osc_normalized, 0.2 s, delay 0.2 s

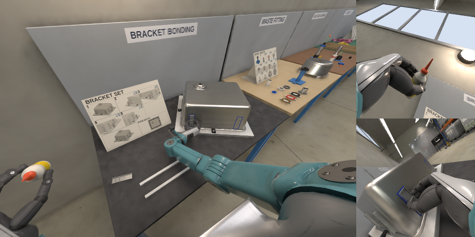R 588 -378 865, 85 -52 -11, -51 -86 4, 21, tips 15 28 124, 21 65 125, 4 65 125. L 407 193 1110, 86 -48 18, -27 -72 -64, 30, tips 15 -22 124, 21 -67 125, 4 -68 125. Base. Head -28 42. Camera 132 -40 1400, 65 -35 -67, -47 -88 0

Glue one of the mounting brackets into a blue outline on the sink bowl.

[0.000, 0.000, 0.000, 0.000, 0.000, 0.000, 0.99, 0.000, 0.000, 0.000, 0.000, 0.000, 0.000, 0.000, 0.000, 0.000, 0.000, 0.000, 0.000, 0.000, 0.000, 0.000, 0.68, 0.000, 0.000, 0.000, 0.000, 0.000, 0.000, 0.000, 0.000, 0.000, 0.000, 0.000, 0.000, 0.000, 0.000]
